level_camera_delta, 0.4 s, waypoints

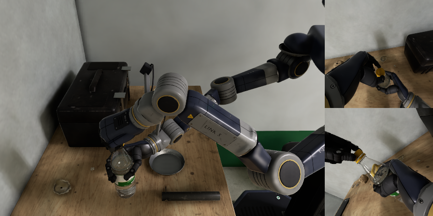R -120 552 467, -19 10 -98, -98 -1 19, 25, tips 15 25 122, 21 69 124, 5 61 124, -13 67 121, -27 82 109. L -118 442 497, -10 91 41, 97 0 24, 14, tips 15 -26 124, 16 -67 125, 6 -44 74, -10 -40 65, -21 -39 59. Camera 663, 0 57 82, 100 0 0

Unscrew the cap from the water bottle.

R500500500500500499484t505531491i499480495m500495498r501495499l499498501 L502500501500450500486t505462484i505537483m500500495r500500496l501499495
